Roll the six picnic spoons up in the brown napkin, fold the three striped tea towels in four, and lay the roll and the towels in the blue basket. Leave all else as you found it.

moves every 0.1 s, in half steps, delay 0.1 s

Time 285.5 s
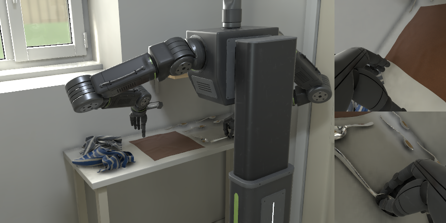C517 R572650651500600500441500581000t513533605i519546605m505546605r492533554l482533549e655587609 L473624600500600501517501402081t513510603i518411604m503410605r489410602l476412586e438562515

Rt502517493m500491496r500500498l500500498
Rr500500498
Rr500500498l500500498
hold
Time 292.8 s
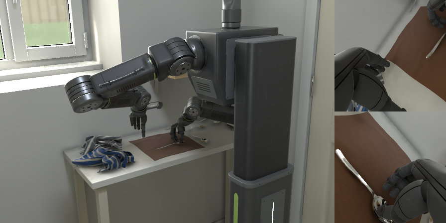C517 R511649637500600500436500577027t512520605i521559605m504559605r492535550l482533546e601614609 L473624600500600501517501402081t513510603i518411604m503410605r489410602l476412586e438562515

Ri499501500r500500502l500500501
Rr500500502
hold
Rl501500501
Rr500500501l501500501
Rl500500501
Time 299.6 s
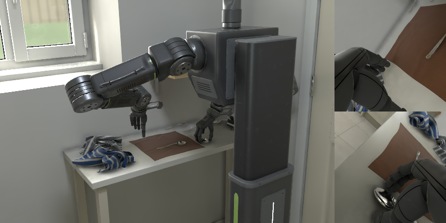C517 R542651640500600500412500453041t512512605i520566605m505566605r492534556l482533550e632588639 L473624600500600501517501402081t513510603i518411604m503410605r489410602l476412586e438562515

Rt500505500i500495500m500495500
Rm500495500
Rt500504500i500496500m500495500
Rt500505500i500496500m500495500
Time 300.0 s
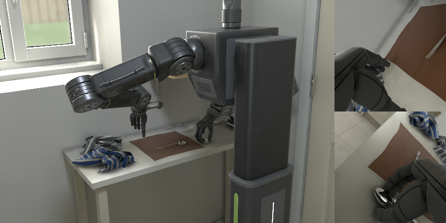C517 R542651640500600500412500453029t512518605i520560605m505559605r492534556l482533550e632588639 L473624600500600501517501402081t513510603i518411604m503410605r489410602l476412586e438562515

Rt500505500i500496500m500495500
Rt500505500i500496500m501500500
Rt500500499i500495500
Rt500498500i500495500m500502500
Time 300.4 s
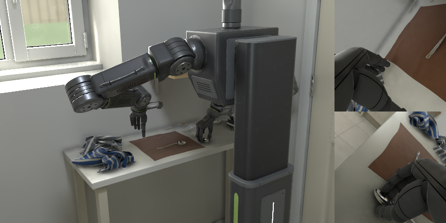C517 R542651640500600500412500453020t512523605i520555605m505555605r492534556l482533550e632588639 L473624600500600501517501402081t513510603i518411604m503410605r489410602l476412586e438562515

Ri500495500
Ri500495500
Ri500495500
Ri500494500
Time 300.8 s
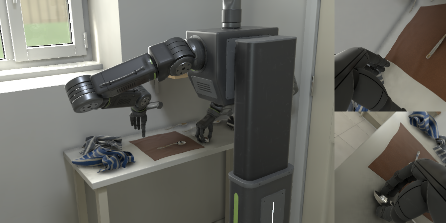C517 R542651640500600500412500453020t512521605i520550606m505557605r492534556l482533550e632588639 L473624600500600501517501402081t513510603i518411604m503410605r489410602l476412586e438562515

Rt500503500i500498500m500499500
Rt501508499i499498499m500497499r500500499
Rt501512497i499497498m500495498r500500497l500500498
Rt501511497i499496498m500495498l501500498
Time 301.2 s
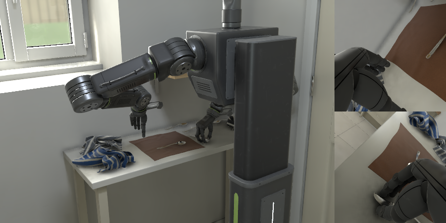C517 R542651640500600500412500453016t512523605i520546606m505556605r492534555l482533550e632588639 L473624600500600501517501402081t513510603i518411604m503410605r489410602l476412586e438562515

Rt501509498i499496499m500495499
Rt500505499m500497500r500500498l501501498
Ri499496499r500500498
Rt501505499i499494498m500498500r500500498l500500498
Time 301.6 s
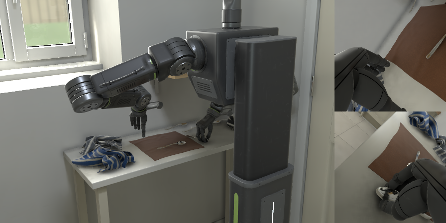C517 R542651640500600500412500453003t513531603i519544605m505550604r492534552l483533548e632588639 L473624600500600501517501402081t513510603i518411604m503410605r489410602l476412586e438562515

Rr500500498l500500498
Rt501506498r500500498
Rt501507498m500498500r500500498l500500498
Rm500498499r500501498
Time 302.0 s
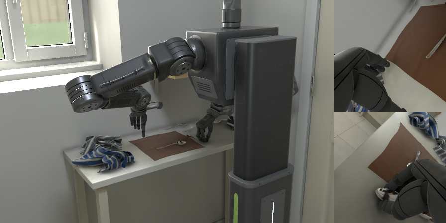C517 R542651640500600500412500453002t513531603i519543605m505549604r492534550l482534545e632588639 L473624600500600501517501402081t513510603i518411604m503410605r489410602l476412586e438562515

Ri499494498l500501499
R501494499l500501499
R501484499
R501476499t502508497r499501499l500501499
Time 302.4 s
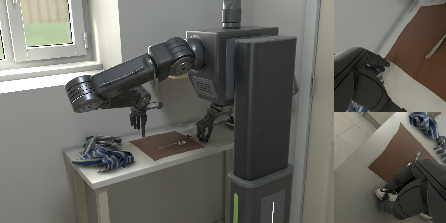C517 R542651640500600500412500453002t512531604i519542605m505548604r492535548l482534543e632588639 L473624600500600501517501402081t513510603i518411604m503410605r489410602l476412586e438562515

R501474499
R501474499499500499500
R501474499
R500474500
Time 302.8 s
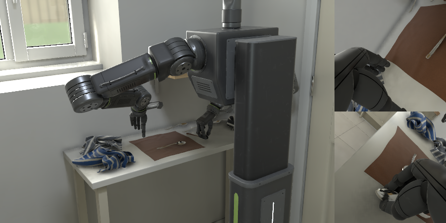C517 R543646640500600500412500453002t513531603i519542605m505548604r491535547l482535543e633587640 L473624600500600501517501402081t513510603i518411604m503410605r489410602l476412586e438562515

R501474499
R501480499
hold
hold
